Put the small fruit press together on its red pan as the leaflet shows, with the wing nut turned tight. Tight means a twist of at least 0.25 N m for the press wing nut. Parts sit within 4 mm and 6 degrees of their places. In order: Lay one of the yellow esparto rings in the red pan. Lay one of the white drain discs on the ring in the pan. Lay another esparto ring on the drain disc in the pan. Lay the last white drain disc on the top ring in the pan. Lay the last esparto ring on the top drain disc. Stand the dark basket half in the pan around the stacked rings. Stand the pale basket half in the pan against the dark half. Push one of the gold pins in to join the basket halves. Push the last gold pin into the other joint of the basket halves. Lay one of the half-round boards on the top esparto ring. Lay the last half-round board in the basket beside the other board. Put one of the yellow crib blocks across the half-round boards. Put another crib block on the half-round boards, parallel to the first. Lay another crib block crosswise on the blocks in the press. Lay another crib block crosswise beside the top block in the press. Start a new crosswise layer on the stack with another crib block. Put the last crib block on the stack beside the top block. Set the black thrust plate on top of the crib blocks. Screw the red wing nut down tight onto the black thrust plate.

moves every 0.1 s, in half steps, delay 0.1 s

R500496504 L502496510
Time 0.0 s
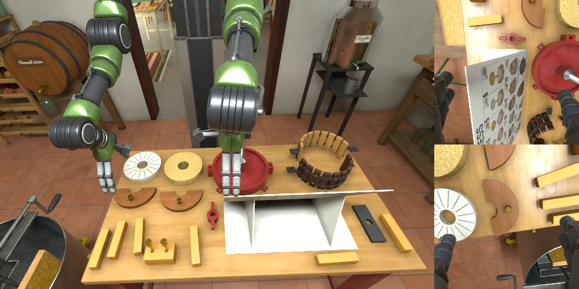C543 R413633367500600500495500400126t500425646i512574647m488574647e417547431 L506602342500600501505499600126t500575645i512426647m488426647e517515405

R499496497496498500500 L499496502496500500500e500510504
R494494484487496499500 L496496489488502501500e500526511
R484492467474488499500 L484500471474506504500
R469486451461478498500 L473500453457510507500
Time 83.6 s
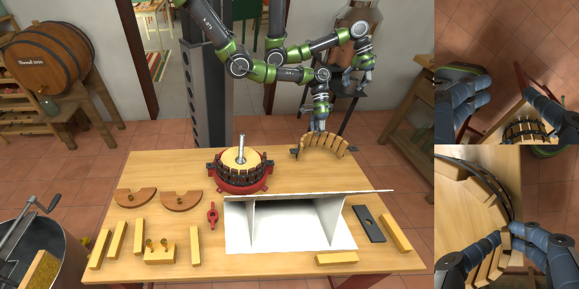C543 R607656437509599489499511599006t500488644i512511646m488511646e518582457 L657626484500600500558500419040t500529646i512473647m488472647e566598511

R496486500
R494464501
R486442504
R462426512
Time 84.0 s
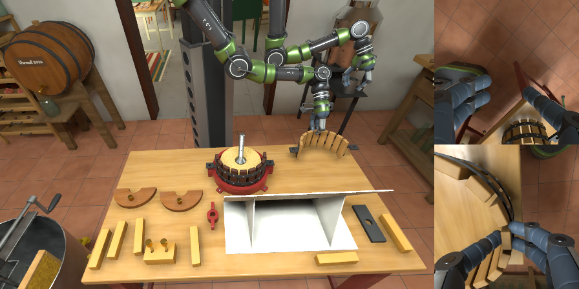C543 R606651437509599489499511599006t500488644i512511646m488511646e516583457 L658626484500600500558500419040t500529646i512473647m488472647e566598511

R432418519
R397428524500500500500
R372440526
R354452523
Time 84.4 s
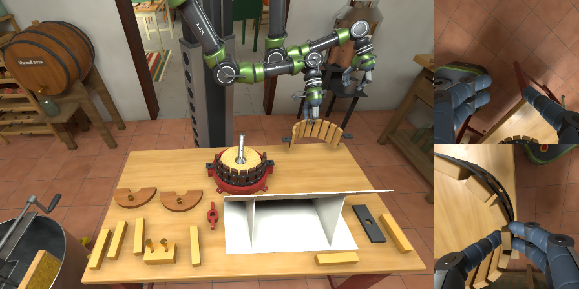C543 R591639441509599490499510599006t500488644i512511646m488511646e499592458 L657626484500600500558500419040t500529646i512473647m488472647e566598511

R349454519
R347458509
R348462499
R348470484
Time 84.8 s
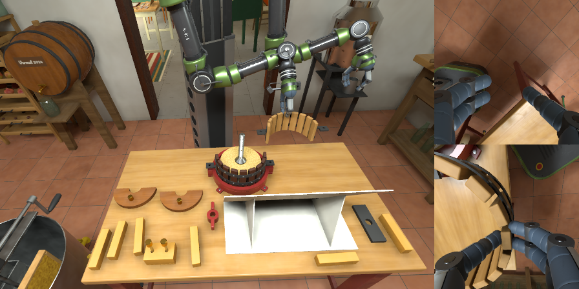C543 R564632443510599490499510599006t500488644i512511646m488511646e475598456 L657626484500600500558500419040t500529646i512473647m488472647e566598511

R349478470
R350488457
R352496449
R362502445
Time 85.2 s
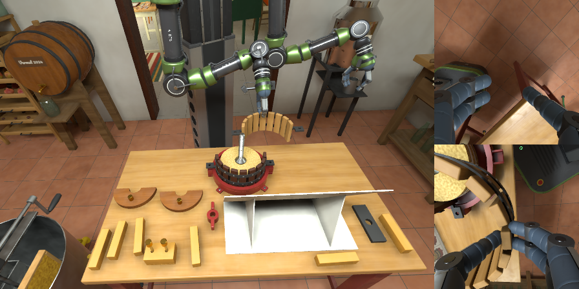C543 R538629436509599490499510600006t500488644i512511646m488511646e449597454 L657626484500600500558500419040t500529646i512473647m488472647e566598511

R374506447
R404504456 L498498501
R434502470
R465500486
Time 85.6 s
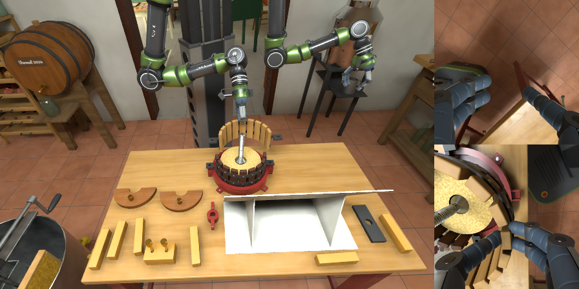C543 R520630427509599491499510600006t500488644i512511646m488511646e430592459 L657626484500600500558500419040t500529646i512473647m488472647e566598511

hold
hold
hold
hold
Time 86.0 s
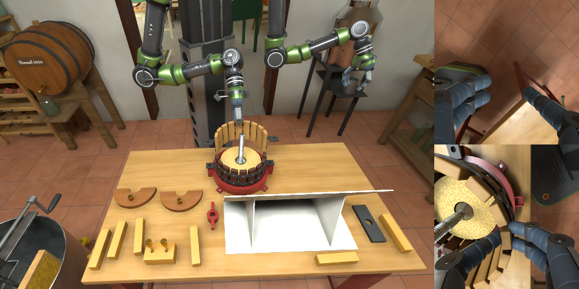C543 R518631427509599490499510599006t500488644i512511646m488511646e428591459 L657626484500600500558500419040t500529646i512473647m488472647e567598511

hold
hold
R500498500
hold
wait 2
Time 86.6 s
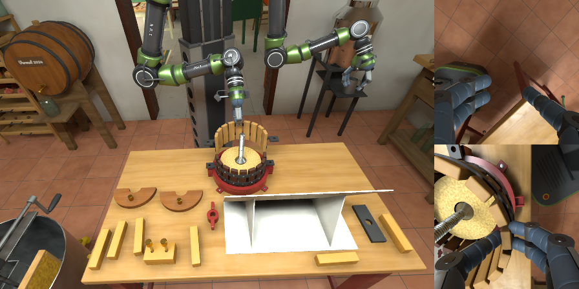C543 R518631427509599490499510599006t500488644i512511646m488511646e428591459 L657626484500600500558500419040t500529646i512473647m488472647e566598511

R498500501499500503500
R497506499502498503500t500524487i500480490m500478489
R497518495502498503500
R498530489502498503500
R499540487
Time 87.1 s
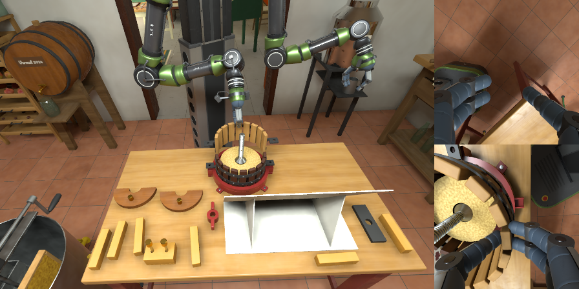C543 R518633426507599492498509600006t500488644i512511646m488511646e429592461 L657626484500600500558500419040t500529646i512473647m488472647e566598511

R498546485
R497548488
R497546492
R498540497
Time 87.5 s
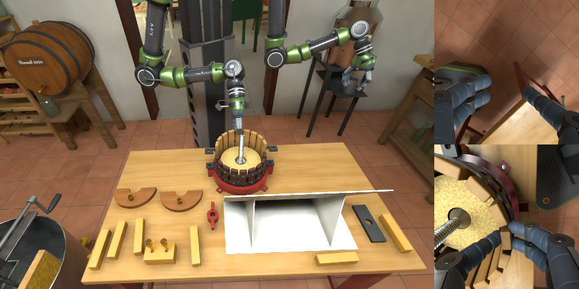C543 R518642423506600492497508600006t500488644i512511646m488511646e430592462 L657626484500600500558500419040t500529646i512473647m488472647e566598511

R499532498
R498522501
R498514501
hold
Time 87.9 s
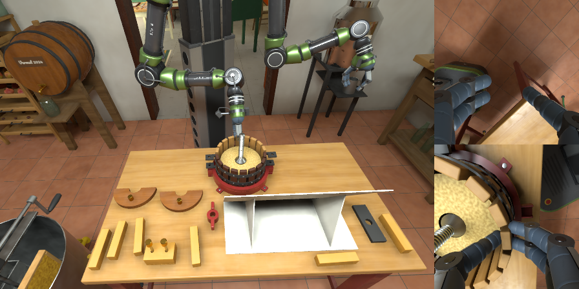C543 R518648423506600492497508600006t500488644i512511646m488511646e430592462 L657626484500600500558500419040t500529646i512473647m488472647e566598511

hold
hold
R498496501
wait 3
R498500501t500515493i500487495m500486494
Rt500503499i500498499m500498499
R498500501500500500500t500499500i500501500m500501500
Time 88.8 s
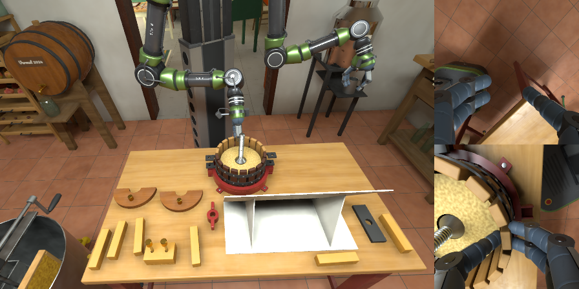C543 R518649423506599492497508600006t500488644i512511646m488511646e430592462 L657626484500600500558500419040t500529646i512473647m488472647e566598511

Rt500498500i500503500m500502500
Rt500497500i500503500m500503500
Rt500496500i500505500m500506500
Rt500495500
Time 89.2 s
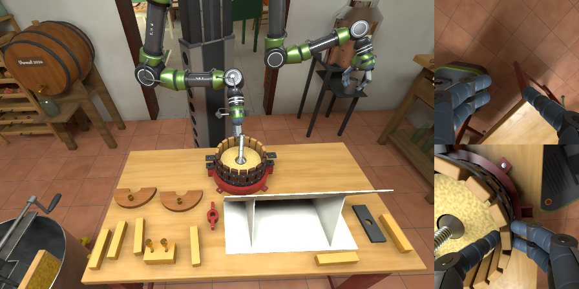C543 R518649423506600492497508600014t500484645i512515646m488515646e430592462 L657626484500600500558500419040t500529646i512473647m488472647e566598511

Ri500504500
hold
Ri500501501
R498496501t500497501i500504501m500504500
R498490501
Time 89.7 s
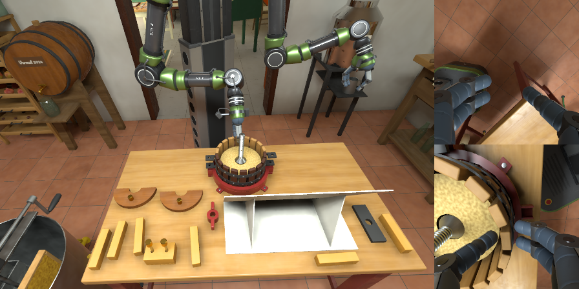C543 R518649423506600492497508600022t500480645i512519646m488519647e430592462 L657626484500600500558500419040t500529646i512473647m488472647e566598511

R497476499
R496452498m500501500
R493434488502502499500t500499500
R482426471502506499500
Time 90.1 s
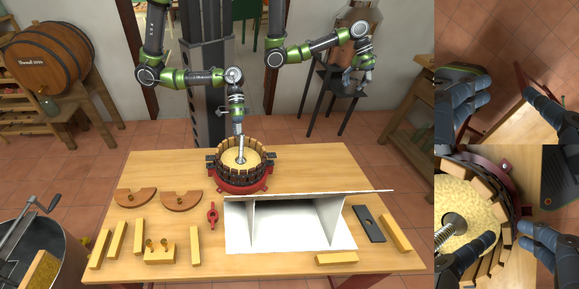C543 R518643423506600492497508600027t500478646i512522647m488522647e430592463 L657626484500600500558500419040t500529646i512473647m488472647e566598511

R466434446501510502500
R450454416501514502500
R437476393501518502500
R430494381501520502500
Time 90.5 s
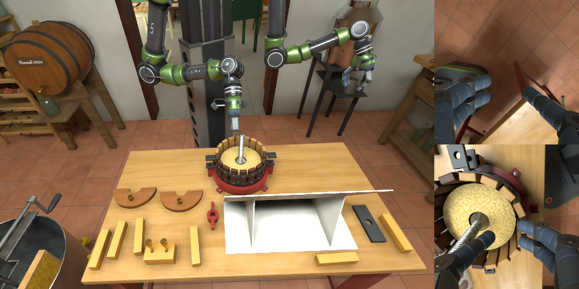C543 R512633412505600494504506600028t500477646i512522647m488522647e434592473 L657626484500600500558500419040t500529646i512473647m488472647e566598511

R427502376501520502500
R425508373502520503500
R425512373502520503500
R425516373499520503500
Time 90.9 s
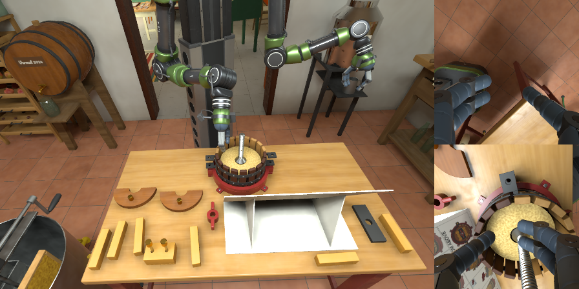C543 R499633390504600495516504599028t500477646i512522647m488522647e450595476 L657626484500600500558500419040t500529646i512473647m488472647e566598511

R425520373499520503500
R423522374499522503500
R426524374500522504500
R426524374500520504500
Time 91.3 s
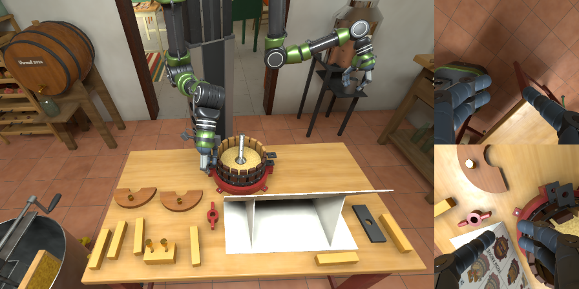C543 R486637367502600496528503596028t500477646i512522647m488522647e462598463 L657626484500600500558500419040t500529646i512473647m488472647e566598511

R426524374500520504500
R426524374499520503500
R427524376499520503500
R429524375499520503500
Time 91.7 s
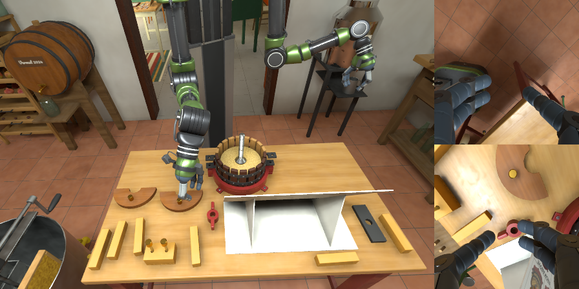C543 R473641344500600497540503592028t500477646i512522647m488522647e466598444 L657626484500600500558500419040t500529646i512473647m488472647e566598511

R431524378500520504500
R434526388500518504500
R445524405499516503500
R462520432498512501500
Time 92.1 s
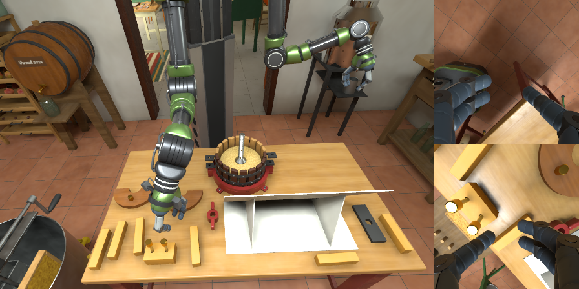C543 R460646323498600498550502586028t500477646i512522647m488522647e466593423 L657626484500600500558500419040t500529646i512473647m488472647e566598511

R476514458498508501500
R490506480
hold
hold
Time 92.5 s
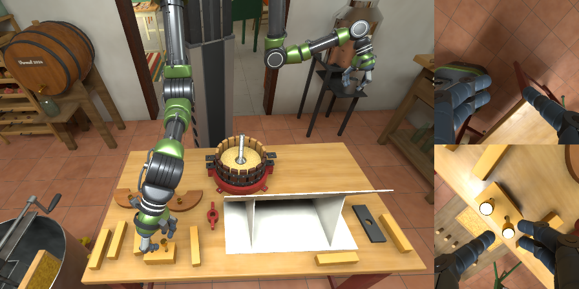C543 R456648315498600498554503584028t500477646i512522647m488522647e465591417 L657626484500600500558500419040t500529646i512473647m488472647e566598511

hold
R499500503
hold
hold
R499504503
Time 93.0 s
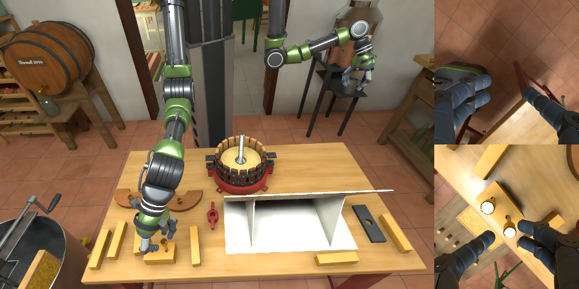C543 R456648315497600498554503584028t500477646i512522647m488522647e465591418 L657626484500600500558500419040t500529646i512473647m488472647e566598511

R499508503
R499516503
R499520503t500503500i500497500m500498500
R499520503t500506500i500494500m500495500
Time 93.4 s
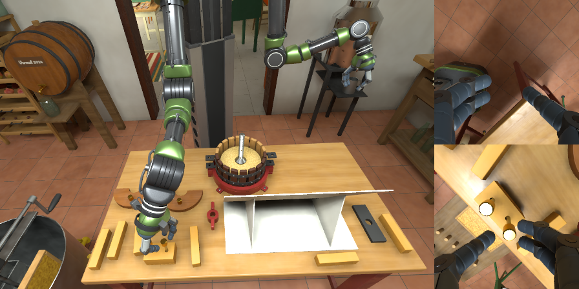C543 R456651315497600498554503584027t500477646i512522647m488522647e465591418 L657626484500600500558500419040t500529646i512473647m488472647e566598511

R499514503
Rt500506500i500494500m500495500
Rt500506500i500494500m500495500
Rt500506500i500494500m500495500
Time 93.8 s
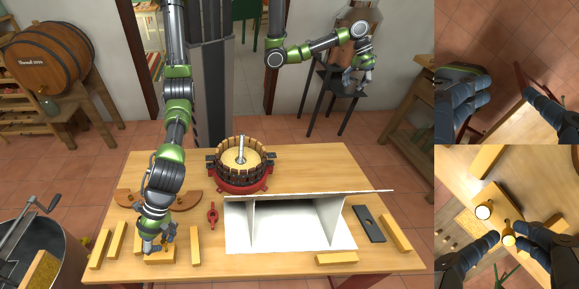C543 R456653316497600498554503584013t500485646i512514647m488516647e465591418 L657626484500600500558500419040t500529646i512473647m488472647e566598511

Rt500506500i500494500m500495500
Rt500500499i500497500m500500499
R498500501t500506497i500496498m500496498
Rt500511495i500493496m500492497
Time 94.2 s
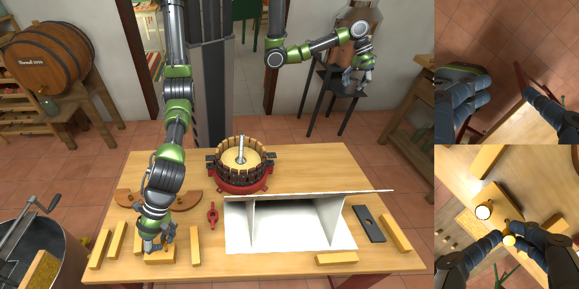C543 R456653316497600498554503584010t500486646i512511647m488515647e465591418 L657626484500600500558500419040t500529646i512473647m488472647e566598511

hold
R498494501t500509496
R499488503
R499472503m500491497
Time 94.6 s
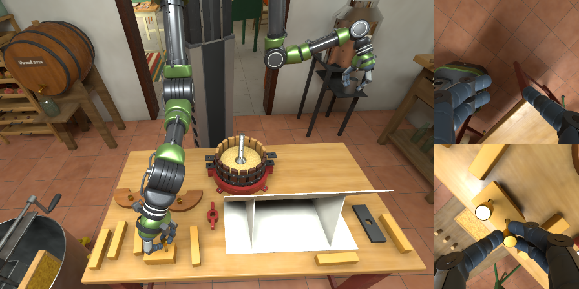C543 R456652315497600498554503584007t500488645i512511646m488515647e465591418 L657626484500600500558500419040t500529646i512473647m488472647e566598511

R499456503t500508497i500494498
R504440507500498500500
R510430512t500509496i500493497m500490496
R527434532500496500500t500511496i500492497m500489496
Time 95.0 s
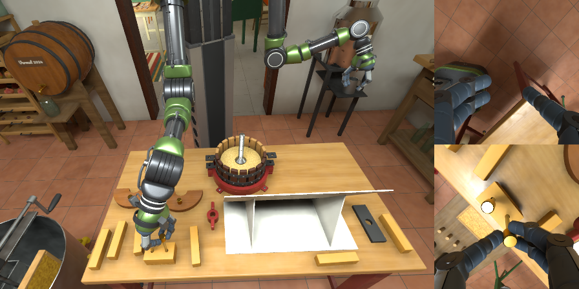C543 R457643316497600498554503584007t500488645i512511646m488515647e465591419 L657626484500600500558500419040t500529646i512473647m488472647e566598511

R547444556500492500500t500512495i500491497m500488496
R568460582502488499500
R580468601502486499500
R584476615502486499500
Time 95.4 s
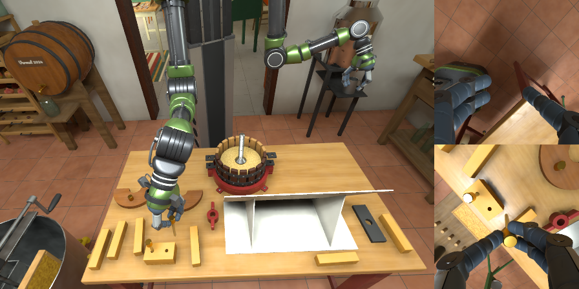C543 R467635329498600497548503587007t500489645i512510646m488514647e467595430 L657626484500600500558500419040t500529646i512473647m488472647e566598511

R579478623502486499500
R571478628503484498500
R562478633503484498500
R549480639503484498500
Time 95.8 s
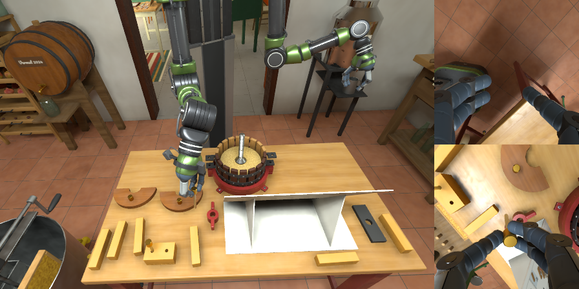C543 R481631351498600498540503592007t500489645i512510647m488514647e466598449 L657626484500600500558500419040t500529646i512473647m488472647e566598511

R537480642503484498500
R527480644503484498500
R518478645503484498500
R510480640503486498500
